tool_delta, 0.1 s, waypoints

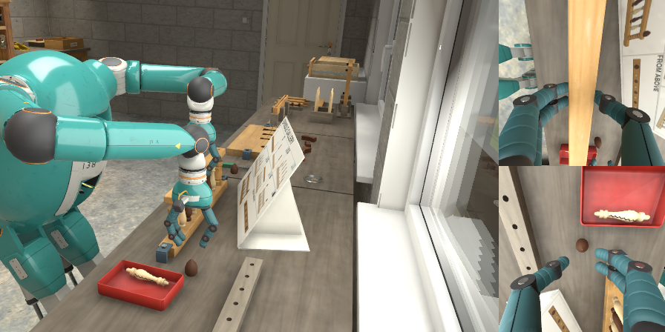R -104 500 853, 0 100 0, -97 0 23, 37, tips 0 -28 145, 12 27 146, -12 27 146. L -119 446 1156, 1 100 0, 97 -1 -23, 30, tips 0 23 145, 12 -24 146, -12 -24 146. Base. Camera 594, 2 35 94, 100 -6 0

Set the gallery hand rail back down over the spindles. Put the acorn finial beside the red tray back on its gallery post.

R500499499500500501501t500500500i500500500m500500500 L501500502501501499486t500474489i500522492m500523491 B500500500
